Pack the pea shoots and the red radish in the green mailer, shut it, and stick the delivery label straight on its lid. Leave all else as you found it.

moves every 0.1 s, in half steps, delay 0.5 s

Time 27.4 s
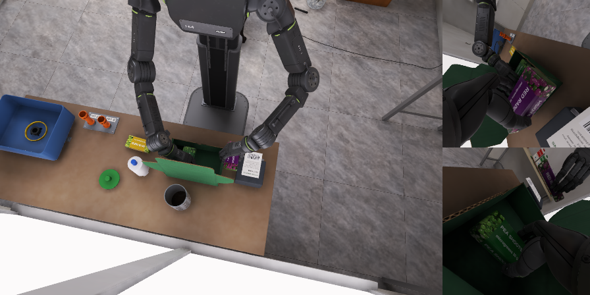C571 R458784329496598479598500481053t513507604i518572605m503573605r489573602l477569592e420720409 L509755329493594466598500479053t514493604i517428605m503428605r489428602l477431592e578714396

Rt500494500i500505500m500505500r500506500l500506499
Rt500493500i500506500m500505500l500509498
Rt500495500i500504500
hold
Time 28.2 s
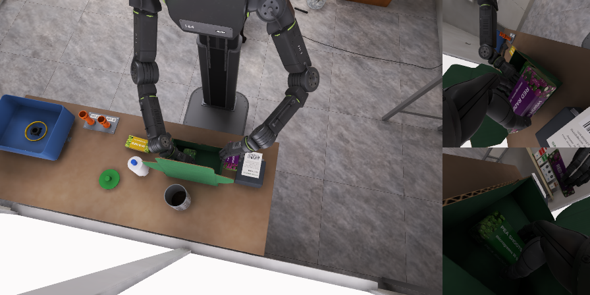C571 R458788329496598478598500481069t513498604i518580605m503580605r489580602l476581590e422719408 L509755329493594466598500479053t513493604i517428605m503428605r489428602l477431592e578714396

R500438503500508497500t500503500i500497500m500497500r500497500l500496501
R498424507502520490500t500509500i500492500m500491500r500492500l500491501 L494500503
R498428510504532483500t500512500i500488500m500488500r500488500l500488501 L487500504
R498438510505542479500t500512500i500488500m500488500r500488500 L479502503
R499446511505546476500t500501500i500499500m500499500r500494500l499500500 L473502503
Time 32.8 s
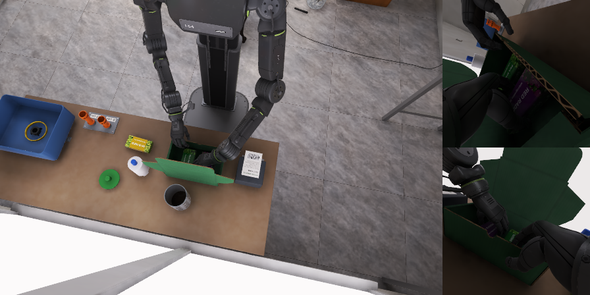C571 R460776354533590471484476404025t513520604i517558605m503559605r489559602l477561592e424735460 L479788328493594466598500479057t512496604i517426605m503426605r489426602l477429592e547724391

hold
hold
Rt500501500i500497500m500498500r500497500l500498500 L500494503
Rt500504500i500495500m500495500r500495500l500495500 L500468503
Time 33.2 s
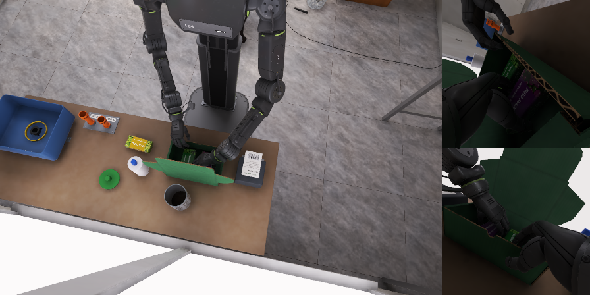C571 R460776354533590471484476404025t513520604i517558605m503559605r489559602l477561592e424736460 L479788328493594466598500479069t512501604i517420605m503420605r489420602l477422590e547724391

Ri500494500r500495500 L500438503501498501500t500497500i500504500m500503500r500503500l500502501
Ri500494500m500495500r500495500l500495500 L501410501504490507500t500492500i500510500m500508500r500508500l501507503
Rt500503500i500494500m500495500r500495500l500495500 L503394503508478515500t500488500i500513500m500512500r500512500l500511502
Rt500503500i500494500m500495500r500495500l500495500 L501392504510468523500t500489500i500513500m500512500r500512500l500511502
Rt500503500i500494500m500495500r500495500l500494500 L503396506513462526500t500489500i500512500m500512500r500512500l500511500
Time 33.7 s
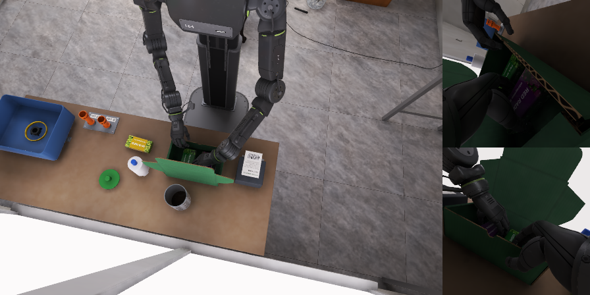C571 R460776354533590471484476404022t513521604i517556605m503557605r489557602l477559592e424736460 L479787328493594466598500479069t512502605i517420605m503420605r489419602l476419589e548724391

Rt500503500i500494500m500495500r500494500l500494500 L501400504513460529500t500490500i500505500m500510500r500510500l500509500
Rt500504500i500497500m500495500r500494500l500494500 L500402503513460529500t500492500i500504500m500505500r500505500l500504500
Ri500499499m500495500r500494500l500495500 L496402501513458529500t500497500i500503500m500504500r500503500l500504500
Rt500504500m500495500 L493404498513458529500t500501500i501500500m500501500l500502500
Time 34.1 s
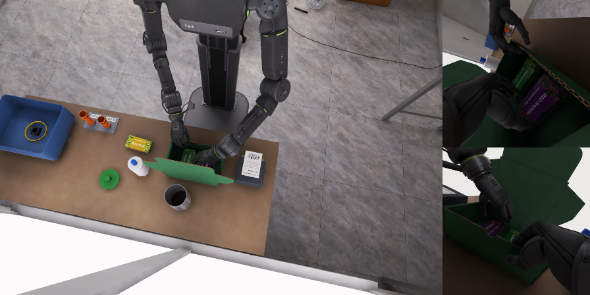C571 R460776354533590471484476404012t513525604i517549606m503551605r489551602l477553592e424735460 L479773328490594468599506488047t513491605i517432605m503431605r489431602l477430592e554723392

Rt499504500 L489404497513458529500t500496499i500502500m500503500
Rt499504500m500499500 L486406494513458529500t500498500i500501500m500501500r500501500
Rt500502499i500498499m500499499r500496500l500496500 L485406492513458529500t500496500
Rt501506497i500496498m500497498 L483406491513458529500t500500501e460518515
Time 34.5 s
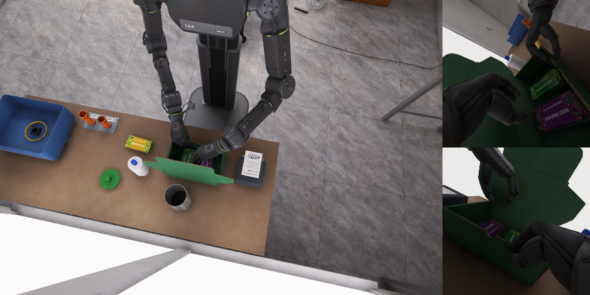C571 R460776354533590471484476404003t513529604i517546606m503545605r489544603l477546592e424735460 L479758328483594472597521510029t513482605i517440605m503440605r489439602l477437592e558725396

Rt501510496i500494498m500495498r501497499 L482406492513460529500t500501500e451518515
Rt501512496r501496498 L482406492513460529500t500501500
Rm500497499 L482406492511458527500e447510505
Rt501511496r500497499 L483406494513458526500e461502493
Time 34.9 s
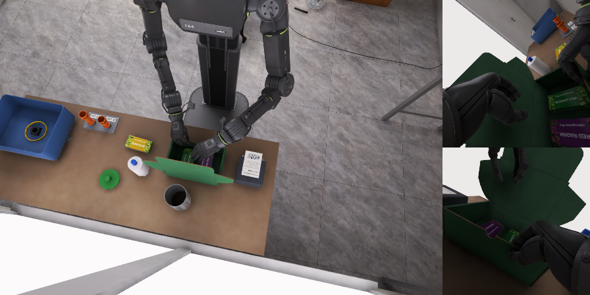C571 R460776354533590471484476404001t513531605i518546605m503543606r489542603l477543592e424735460 L477743327474593474588534533026t513480604i517441605m503442605r489441602l477439592e557726399

Rm501497498 L483406494513458529500e473494479
L482406492513458529500e482488468
L482416486513458529500e479486468
L481426479513460529500e472484466
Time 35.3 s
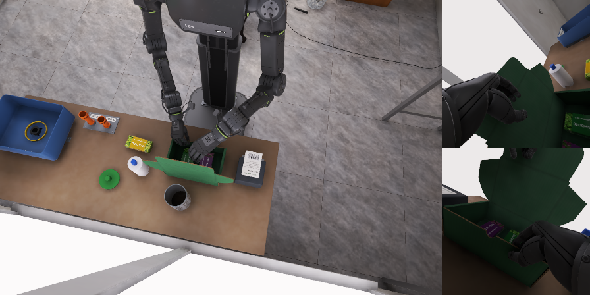C571 R460776354533590471484476404000t513532604i518544605m503542605r489540603l476541592e424736460 L474728326466590474573543554026t513480605i517441605m503442605r489441602l477439592e549729401

L482448465513460529500e467486470
L482468451511460527500e467486473
L484488447510464523500e474486475
Rr501496498 L488500448509470519500e484486477
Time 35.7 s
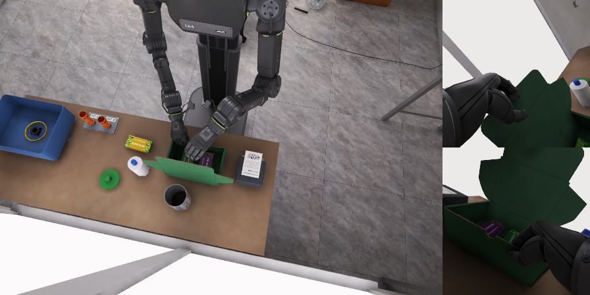C571 R460776354533590471484476404000t513532604i518544605m504542605r489540603l476541592e424736460 L471714324459587472551547571026t513480605i517441605m503442605r489441602l477439592e545728398

L493502466e492488483
L497502481501490507500e499494490
hold
hold
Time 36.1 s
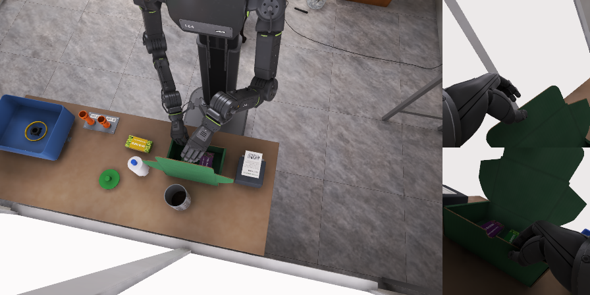C571 R460776354533590471484476404000t513532604i518544605m504542605r489540603l476541592e424736460 L468708317453583469528548583026t513480605i517441605m503442605r489441602l477439592e540726393

hold
hold
Rt501518493i499492497m500496498r502495498l501499499 L500514503e513498499
Rt503526487i499488494m500493496r502494497 L500530506e527498500
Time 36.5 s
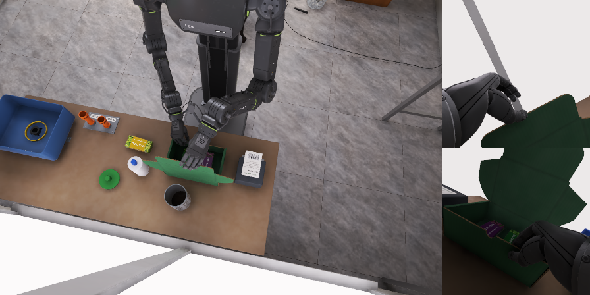C571 R460776354533590471484476404000t513531604i518544605m504542605r489540603l477541592e424736460 L467708313451581467519547586026t513480605i517441605m503442605r489441602l477439592e539724391

Rt503527486i499488494 L500546506500502500500
R501498501500502500500t503527486i498487494r502494496 L500552506
Rl500499500 L500552506
Ri495487494 L500546506500502500500
Rr501495497 L500532506
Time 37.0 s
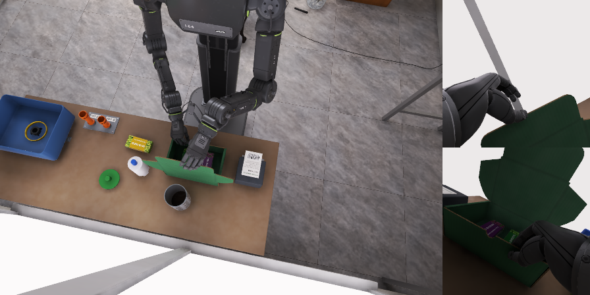C571 R460776354533590471484476404000t513532604i518543605m504542605r489540603l477540592e424736460 L467709312451580466518547586026t513480605i517441605m503442605r489441602l477439592e541724391

hold
Rt501527487i494485493r500496498
Lt500496500i500502500m500503500r500503500l500503500
L501500501t500494500i500504500m500505500r500505500l500505500
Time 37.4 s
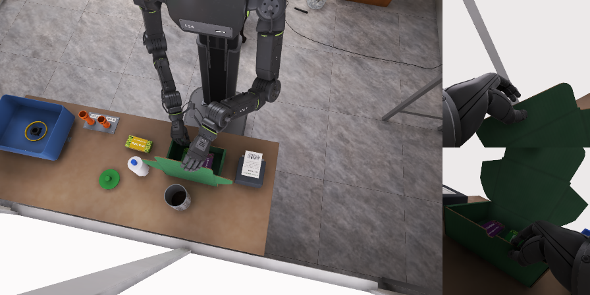C571 R460776354533590471483476404000t514533604i520543605m503541605r490539602l477540592e425736460 L467717313451580467519547586026t513480605i517441605m503442605r489441602l477439592e544726394

Lm500505500r500505500l500505500
Ri499485492m502493496r501494497l501499499 Lt500495500i500504500m500505500r500505500l500505500
Lt500495500i500504500m500505500r500505500l500506500
Lt500495500i500504500m500505500r500505500l500506500
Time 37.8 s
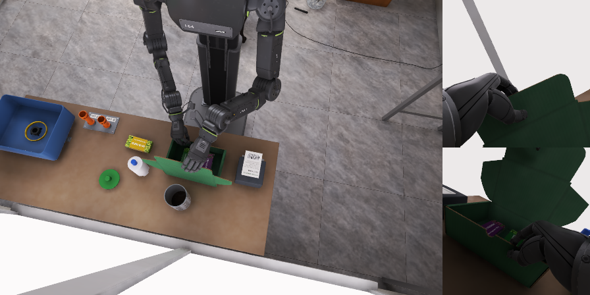C571 R460776354533590471483476404000t515533604i520543605m503541605r490539602l477540592e425736460 L467720313451580467519547586026t513480605i517441605m503442605r489441602l477439592e544726395

Rt501526486i501487494m500493497r502494497l501500500 Lt500495500i500504500m500505500r500506500l500506500
Lt500495500i500504500m500505500r500506500l500506500
Lt500495500i500504500m500505500r500506500l500506500
Lt500497500i500505500m500505500r500505500l500501500
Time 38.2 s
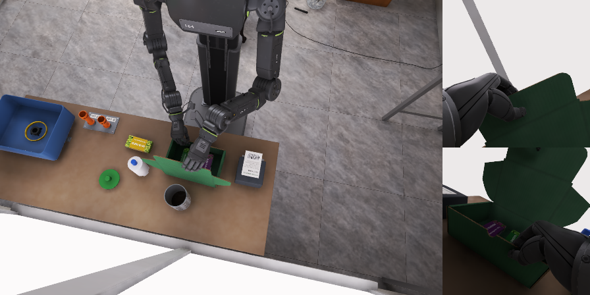C571 R460776354533590471483476404000t514533604i516543605m504542605r489539602l477540591e425736460 L467720313451580467519547586014t513474605i517446605m503448605r489447602l477445592e544726394

Lt500499499i500505500
Li500505500m500501499
Lt500491498i500502499m500503499r500502499l500502499
L500500503t502479492i500507496m501505497r501503499
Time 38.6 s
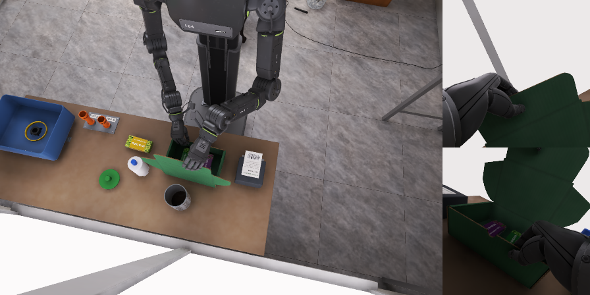C571 R460776354533590471483476404000t513533604i514543605m505542605r489539602l477540591e425736460 L467720313451581467519547586004t513469605i517451605m503454606r489454602l476452592e544726394

Lt503470486i499512493m501507496r501504498
Rm499492496l499500500 Lt504469484i499514493m501509495r501505498l501501500
L500498503499500501500r501506497
L502500511484500504500t503471485
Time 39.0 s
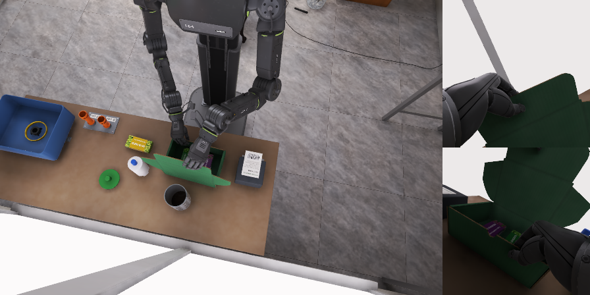C571 R460776354533590471483476404000t513533604i514543605m505542605r489539602l477540591e425736460 L467720313451581467519547586002t513470605i517454606m503457605r489457603l477453592e544726394

L505502520470500509500l501502499
Ri502486493l502499500 L506504527456498511500
L506506530448498512500
L504508529447498513500
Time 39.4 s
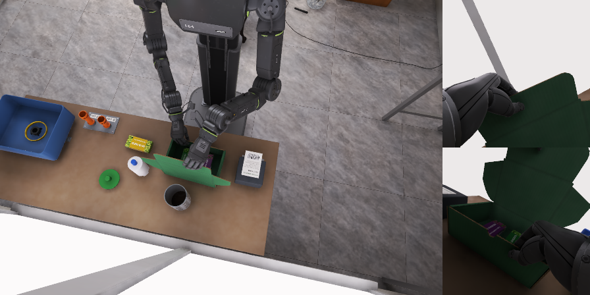C571 R460776354533590471483476404000t513533604i514543605m504542605r489539602l477540592e425736460 L467720313451581467520547586000t513466605i517455605m504457605r489457603l476454592e544726394

L504510529446500512500
Rt500525487i498487494m502493496l499499500 L504514526446500512500
L504516526444498513500
L504520526444498513500
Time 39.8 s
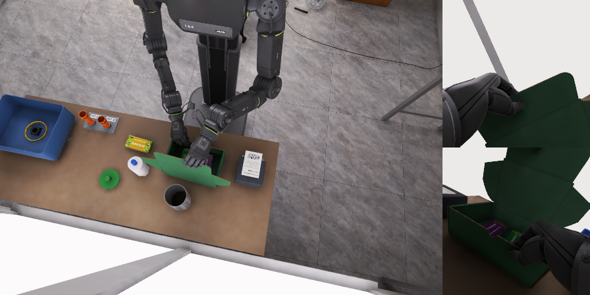C571 R460776354533590471483476404000t513533604i517544605m502542605r489540602l476540592e425736460 L467720315448573456518560578000t513466605i518455605m504457605r489458602l477454591e546730403

Rl501499499 L503524527446498514500
L503528527448498512500e429506562
L503532527454498512500e444502543
L503536527467498508500e468500527
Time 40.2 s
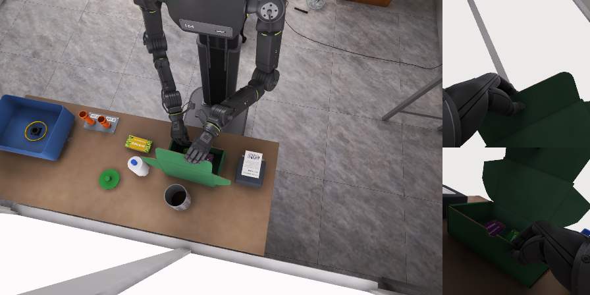C571 R460776354533590471483476404000t514533604i520544605m503541605r489539602l477540592e425736460 L468721318444557440515578561000t514467605i518454605m504457605r489458602l477454591e545733412

L503542524478498506500t501478490i499511495m500507496r501504498l501501500e485500516
Ri493486493m499494497 L502548520t500493498i500504499m500503499r500502499l500501500e497500508
L502556514t500502500i500499500m500501500r500501500l500500499e501502501
L500560508t501503500m500500499r500500499l500499500e506502495
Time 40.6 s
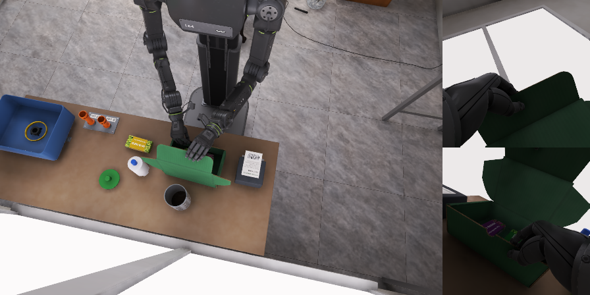C571 R460776354533590471483476405000t515532604i523543605m505541605r490538602l477539591e425736460 L469724322441532426509594534000t514466605i518454605m504457606r489458602l477454591e534736426

L500562503t501500500i500500499m500502499r501502499l501500500e506500486
L497558497t501500500i500499500m500501499r501502499l500499500e502498482
L497548494t500502500i500496500m500499499r501500499l500497500
L497514497506500500500t500508499i500490501m500491499r501491499l500492500
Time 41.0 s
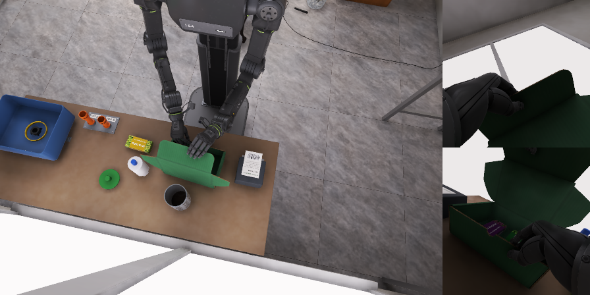C571 R460776354533590471483476405000t515532604i522543605m504541605r490538602l477539591e425736460 L470729326440521422505597522000t513466605i518454605m504455606r489455603l476453592e533736428

L500476503510500499500t500514498i500485500m500485498r501486498l500487501
L502442511513500499500t500516499i500486501m500484497r501487496l500488501
Rt499521490i496487494m501495497r501496498 L507424523515500502500t500510500i500492500m500488496r501489496l500491500
Rt499507497i498496498m500498499r500499499 L521420541524500508500t500503500m500498499r500497499l500494499
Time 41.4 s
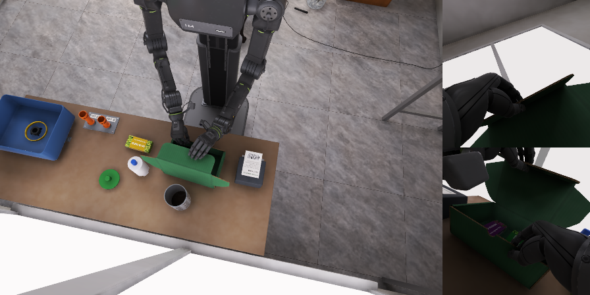C571 R460776354533590471483476405000t514533604i520543605m503541605r490538602l477539591e425736460 L470737326441519422505598521005t513470605i518453605m504451607r489450605l477453591e533736426

Rt500499500i500501500m500501500r500501500l500501500 L533428554533500516500m499503501r500501501l501494499
Rt500499500i501502500m500502500r500502500l500502500 L553448552540500520500t500499500r500503502l500497500
Rt500499500i501502500m500502500r500502500l500503500 L570470539543500523500r500503501l500500501
Rt500499500i501502500m500503500r500503500l500503500 L587492518544500525500l500502500
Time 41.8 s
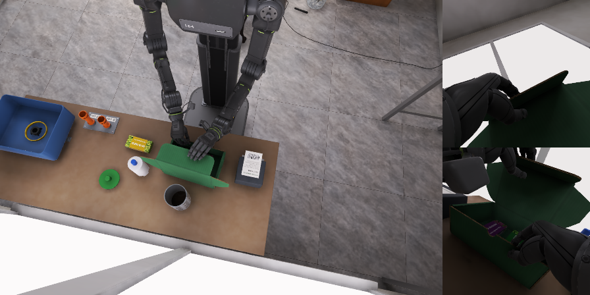C571 R460776354533590471483476404000t514532604i520543605m503541605r490538602l477539591e425736460 L470735326441523423506597525035t513484604i518438605m504435605r490436602l476439592e535736429

R500494500t499495500i500506500m500507500r500507500l499507500 L598508500544500525500
R499472501499504493500t499489500i499511500m500513500r500514501l499517501 L604518489546500523500
R493446501498510486500i499511500m500513500r500517501 L607522484546498523500
R473422497497516476500t499494500i498508500m500510500r500512500 L604524478546498523500
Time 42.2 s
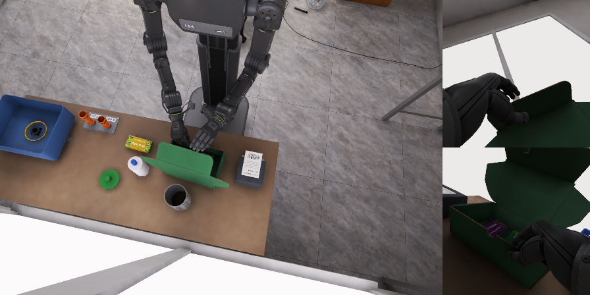C571 R460776354533590471483476405001t515530604i521545605m503542605r490540602l477540591e425736460 L475725334439532428499591542036t513485604i518437605m503436605r490435602l477433592e541736439

R449408492496520469500i498504500l501506500 L602524472546498523500
R421408485495522464500m501502500 L594526460546498523500
R400414480495522462500i499500500r500501500l500503500 L587528450546498523500
R389424474495522462500i499500500 L578530437546500523500
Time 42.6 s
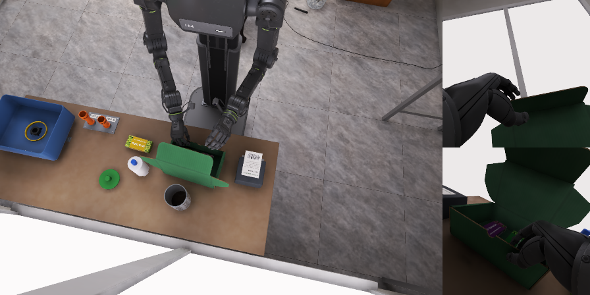C571 R460774354534589471482476405016t514523604i521553605m503552605r490550602l476551592e425736461 L490726334434541437488577563036t513485604i518437605m503436605r490436602l477435592e553735441

R384430468495524462500 L573532428546500523500
R383436461495524462500 L566532421544500522500
R383442455495524464500e439480475 L561534415544498522500t500498500i500502500m500503500r500503500l500503500
R383448449495524464500 L544532414544498522500t500496500i500505500m500505500r500504500l500504500
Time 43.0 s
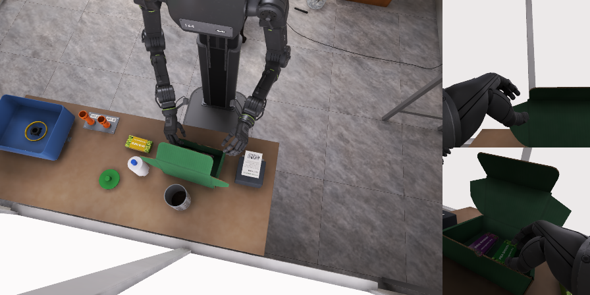C571 R452760352545582465468478408027t513519604i518559605m503559605r490559602l477560592e420734462 L505730329429547448479557579036t513485604i518437605m503436605r490436602l477435591e565732436

R385456442495524464500 L522528418544498522500
R397464432495524462500 L496524430540498517500t500494500m500501500
R414474424495524462500 L480516445533498516500t499500500m500501500
R450488424494522467500 L477510466t500495500i499503500m500502500
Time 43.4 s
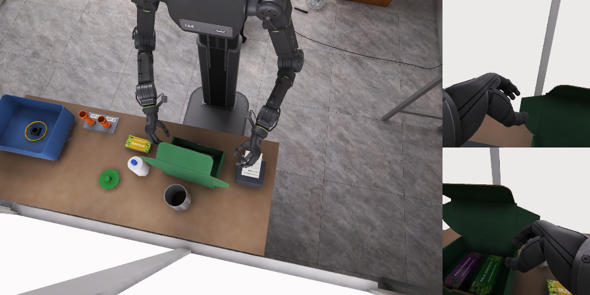C571 R435749347556571457453484413027t513519604i518559605m504559605r490559602l477561592e410732460 L516736318422549460474533591036t513485604i518437605m503436605r490437602l477435591e576726423

R482498433496518474500 Lt501486497i499508499m500505499
R502504455496512484500 L493500495504500502500t500500501i500499500m501500500
Lt499504500m500499500
hold
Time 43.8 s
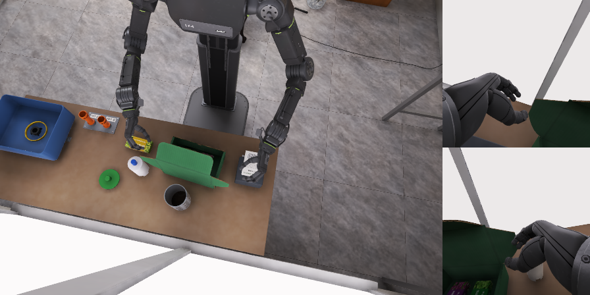C571 R418742337563558448440492420027t513519604i518559605m504559605r490559602l477561592e403729452 L519741306417547471471508595026t513480604i518441605m503440605r490440602l477439591e577722409

L500498503t500504500
hold
hold
R497500511500510500500 L485500484500506500500
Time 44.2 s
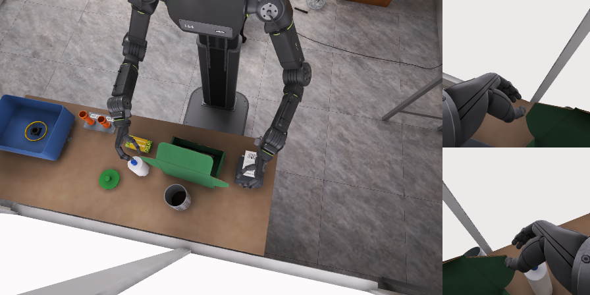C571 R413741327565548441433499426027t513519604i518559605m504559605r490559602l477561592e406730445 L516742303416547474470500595014t514472603i517446605m503444605r490440602l477439592e575722407

R496500522500518500500 L466500469500512500500
R509502522500522500500 L449500471500512500500
R528502513500520500500e570524512 L438502486
R545502499500514500500e557516497 L436502504
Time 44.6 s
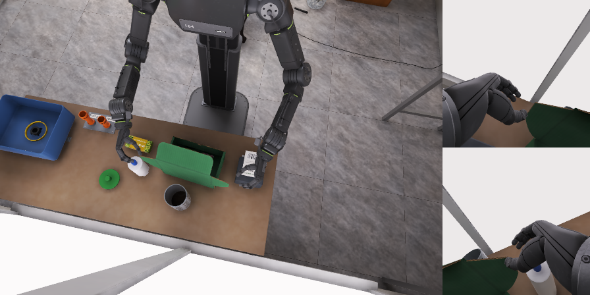C571 R414741326565547440432500426027t513519604i518559605m504559605r490559602l477561592e407730444 L516741303415547474470500596026t513480604i518441605m503442605r490440602l477439592e575722406

R554502491e537510490 L440502514
R543500491e520504490 L455500514
Re509500492
hold
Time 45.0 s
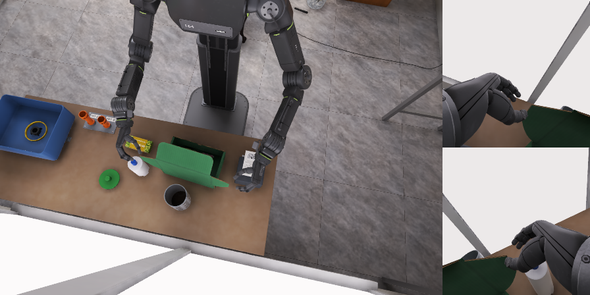C571 R414742328560547435426500432027t513519604i518559605m504559605r490559602l477561592e415733447 L511742299414547478475500597026t513480604i518441605m503442605r490440602l477439592e572720400

Rt500502500i500498500m500498500r500497500l500497500 Lt500498500i500502500m500502500r500503500l500503500
Rt500505500i500496500m500495500r500495500l500495500 Lt500496500i500504500m500504500r500505500l500505500
Ri500496500r500495500l500495500 Lt500496500i500504500m500504500r500505500l500505500
Rt500504500i500495500m500495500r500495500l500495500 Lt500496500i500504500m500504500r500505500l500505500
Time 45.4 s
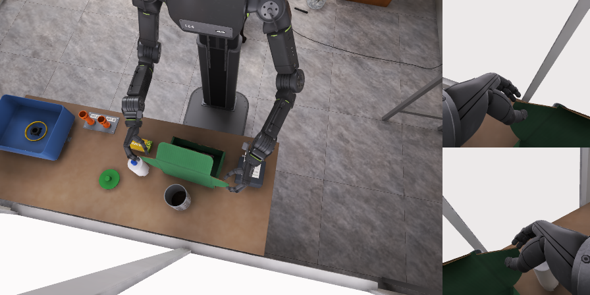C571 R421742327557547432423500436027t513519604i518559605m504559605r490559602l477561592e420735446 L502742300414547479476500597026t513480604i518441605m503442605r490440602l477439592e566724400

Rt499504500i500495500m500495500r500494500l500495500 Lt500497500i500504500m500504500r500505500l500505500
Ri500495500m500495500r500494500l500494500 Lt500497500i500504500m500504500r500505500l500505500
Rt500504500i500495500m500495500r500500499l500494500 Lt500497500i500505500m500505500r500505500l500504500
Rt500504500i500495500m500495500l500494500 Lt500496500i500505500m500505500r500505500l500504500
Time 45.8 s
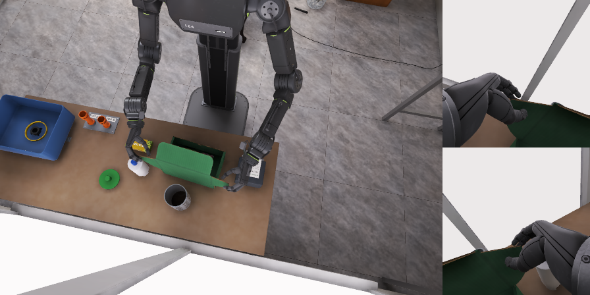C571 R422742327557547432423500436021t513522604i518556605m504556605r490556602l477558592e420734446 L502742301414547479476500597021t513478604i518444605m503444605r490444602l477442592e566724401

Rt500499500i500495500m500495500l500494500 Lt500496500i500505500m500505500r500501500l500504500
Ri500495500m500495500r500501500 Lt500501500i500505500m500505500l500504500
Rt500498500i500495500m499500500 Li500505500m500505500l500505500
Rt501511497i500496498m500498498l501497500 Lt500498500m500501500r500502499l500505500
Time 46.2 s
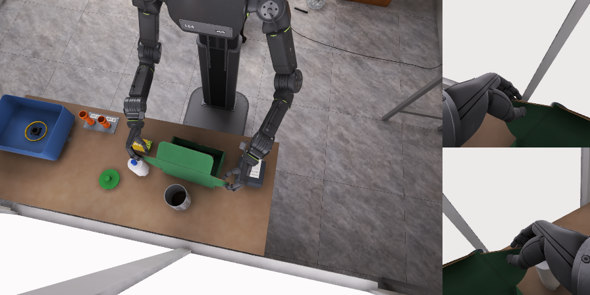C571 R422742326557547432423500436011t512526604i518551605m504550605r489551603l476551592e420734446 L502742301414547479476500597013t513474604i518448605m503449605r490449602l477448592e566724401

Rt502521493i499492496m500496497r500498500 Lt501486496i499505497m501501498r500503499
Rt503527489i499490494m501493496r500497499 Lt502475491i499509495m501504497r500504499
Rt503523490i499489495m501491496e493500498 Lt503470486i499511493m501507496r500505498
Rt504524489i499487493m501490495r501497499e460492501 Lt503474487m500508496r501506498
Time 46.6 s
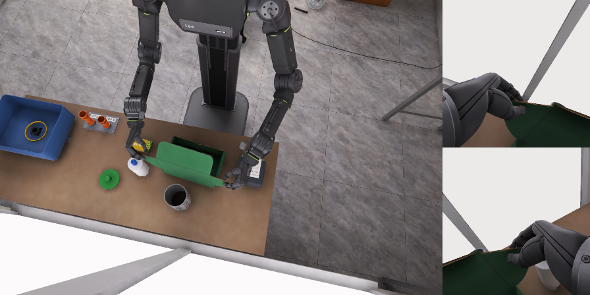C571 R422742327557547432423500436006t512526604i518545606m504545606r489553602l476545592e420734446 L502742301414547479476500597006t513473605i518454606m503455605r490450603l477453592e566724401

Ri499486493e426480502 Lt503475488i499512494m500509496l500501500
Rt503524488i499485492m500489494l500499500e400468500
Ri497486493m499489495e390458495 L501498501500500500500i499513494
R498500504e389450488
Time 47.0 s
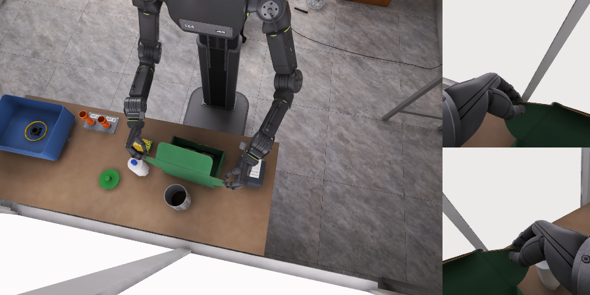C571 R422742326557547432423500436000t512533603i517543604m504546605r489552602l477542592e420734446 L501742301414547479476500597000t513469604i517458604m504455605r489451603l477457592e566724401

Re393444481
R501500507500506500500e428458487 L501498507500492500500
R504500513500520500500e485492498 L501498516500480500500
R510500520500532500500 L500498524500464500500
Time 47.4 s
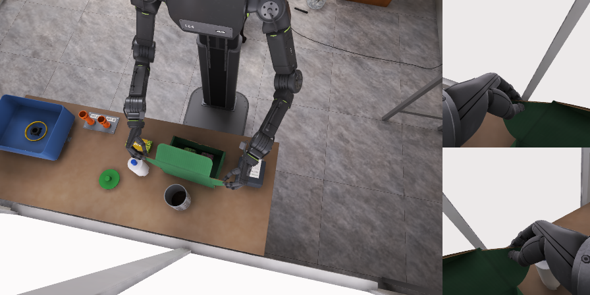C571 R422742326557547432423500436000t513533603i518542604m505545605r490551601l477542592e408731446 L501742301414547479476500597000t513468604i516458604m503455605r490452602l477458592e566724400

R516500526500544500500 L500500533500454500500e394560583
R521500529500550500500 L498500537500446500500e383554588
R525500531501554499500 L497502541500444500500e381540587
R531500531501556499500t505524488m503488494r500498500e621540508 L491500543500444500500e382530581
